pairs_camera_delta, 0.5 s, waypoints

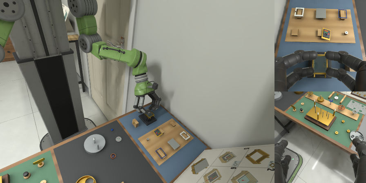R -602 136 344, 53 80 28, -34 51 -79, 126, tips 18 -74 147, 18 74 147, -18 74 147, -18 -74 147. L 61 97 662, 26 96 15, -80 29 -53, 13, tips 18 16 129, 18 -13 128, -18 -19 131, -18 19 130. Base. Camera 527, 12 -78 -61

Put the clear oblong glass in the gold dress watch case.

R: position x=+0 y=+0 z=+0 | L: position x=+1 y=+2 z=+0 rotation rx=+0.2 ry=-0.2 rz=+0.5 grip=+15 thumb thumb_x=+0 thumb_y=+8 thumb_z=+2 index index_x=+0 index_y=-10 index_z=+2 middle middle_x=+0 middle_y=-4 middle_z=+0 ring ring_x=+0 ring_y=+4 ring_z=-1 | base forward=+0 left=+0 turn_left=+0.0
